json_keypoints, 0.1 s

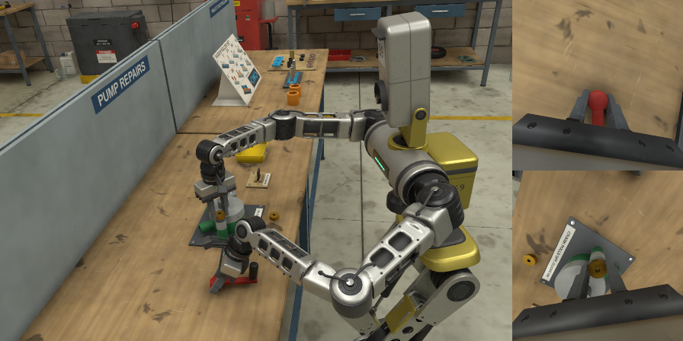R 570 -65 950, 0 0 -100, 88 47 0, 30. L 598 135 866, 52 -6 -85, -15 -99 -3, 31. Base. Camera 517 1005 1725, -5 -86 -51, -99 11 -8
{"right": {"points": [570.3, -64.6, 1070.5, 547.9, -76.7, 950.6, 592.2, -52.9, 950.4]}, "left": {"points": [535.7, 141.7, 968.5, 594.4, 110.0, 865.6, 602.3, 160.1, 867.2]}, "base": [0.0, 0.0, 0.000]}

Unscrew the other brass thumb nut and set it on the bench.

{"right": {"points": [571.2, -64.5, 1074.5, 565.2, -73.1, 954.5, 576.9, -56.6, 954.5]}, "left": {"points": [535.8, 141.8, 968.7, 595.1, 115.2, 865.8, 601.4, 155.4, 867.1]}}
